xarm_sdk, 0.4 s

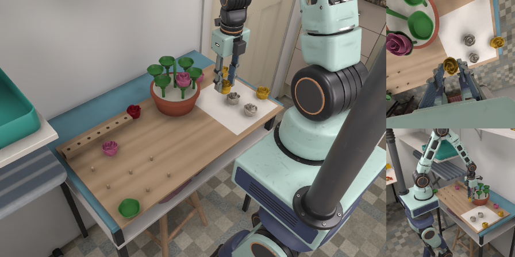R 382 -118 949, -1 0 -100, -10 -99 0, 40. Base. Camera -146 531 1586, 50 -49 -72, -67 -74 3
arm.set_servo_cartesian([381.6, -118.2, 949.2, 179.9, 0.3, -5.8])
arm.set_gripper_position(248)
base.move(0.0, 0.0, 0.0)

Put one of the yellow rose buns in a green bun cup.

arm.set_servo_cartesian([460.1, -104.1, 1012.7, 179.3, 0.1, -21.5])
arm.set_gripper_position(238)
base.move(-0.1, -0.1, 0.0)
